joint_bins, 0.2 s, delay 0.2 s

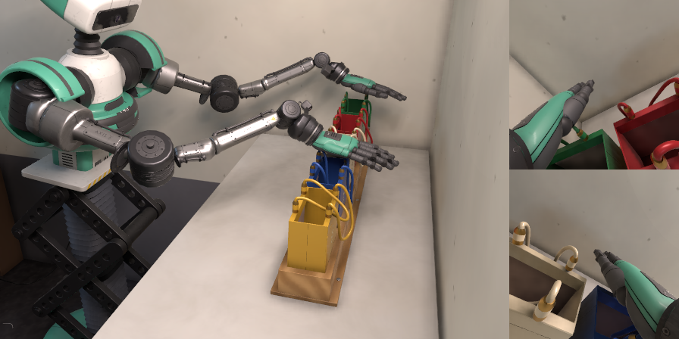R joints 76 7 -62 62 18 -61 59, 724 22 135, 33 10 -94, 94 -5 32, 29, tips 55 104 74, 27 144 96, 4 153 102, -18 145 97, -40 123 85. L joints 62 31 -8 59 40 -60 -7, 732 412 169, 33 -11 -94, -95 -6 -32, 30, tips 55 -104 74, 27 -143 97, 4 -154 102, -17 -145 97, -40 -123 85. Torso joints 248. Base. Camera 798 -1056 641, -26 87 -42, 96 28 -1

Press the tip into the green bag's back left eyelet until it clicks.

127 127 128 124 127 132 128 78 128 128 128 128 128 128 128 128 128 128 128 128 128 128 128 129 128 128 128 128 128 128 79 128 128 128 128 128 128 128 128 128 128 128 128 128 128 128 128 128 128 128
